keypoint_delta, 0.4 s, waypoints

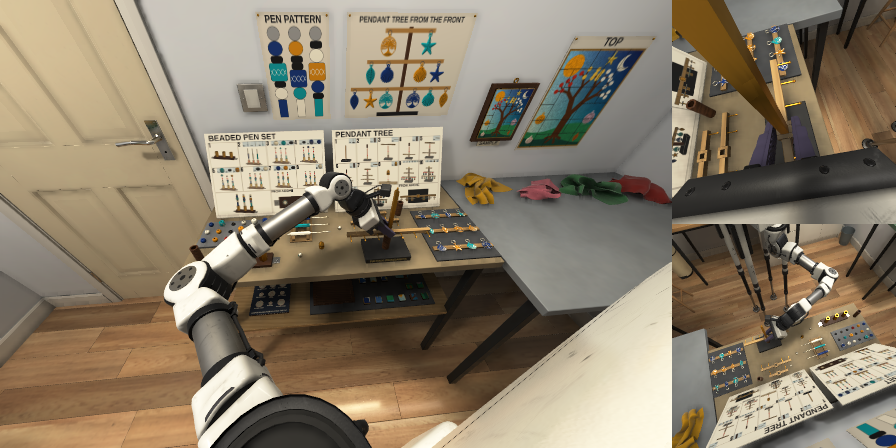R 156 447 487, 70 71 6, 9 0 -100, 21. Base. Camera 543, 0 66 75, 100 0 0

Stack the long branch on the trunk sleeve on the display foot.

R501500500497501511499501485 B500500500
